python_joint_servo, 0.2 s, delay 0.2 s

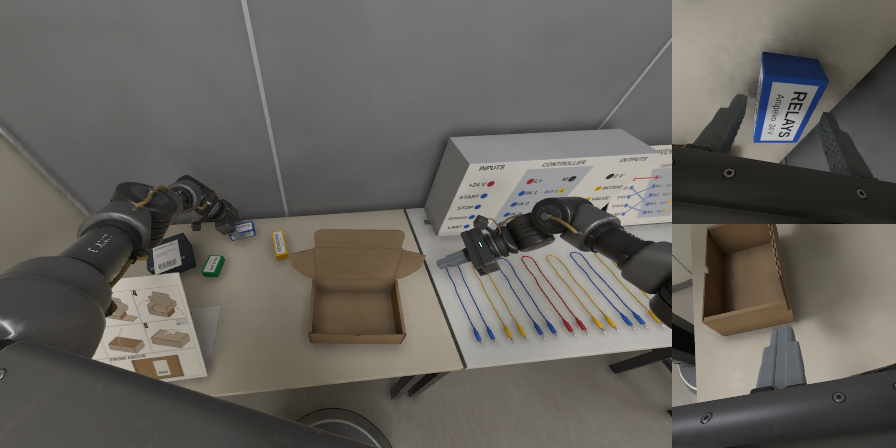R joints 71 33 -87 63 -61 37 19, 568 -170 954, -17 75 -64, 97 22 0, 0. L joints 68 34 -121 27 -26 31 -130, 660 516 816, 33 -16 -93, 82 53 21, 70. Torso joints 849. Base. Camera 127 19 1543, 65 16 -74, 23 -97 0
right.servo_j([1.231, 0.572, -1.519, 1.102, -1.061, 0.649, 0.337])
right.gripper.move(0.000)
left.servo_j([1.179, 0.602, -2.103, 0.474, -0.448, 0.534, -2.270])
left.gripper.move(0.070)
torso.move(0.849)
base.move(0.000, 0.000, 0.000)

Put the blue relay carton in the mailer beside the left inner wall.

right.servo_j([1.232, 0.569, -1.521, 1.096, -1.061, 0.652, 0.335])
left.servo_j([1.132, 0.534, -2.142, 0.333, -0.408, 0.610, -2.239])
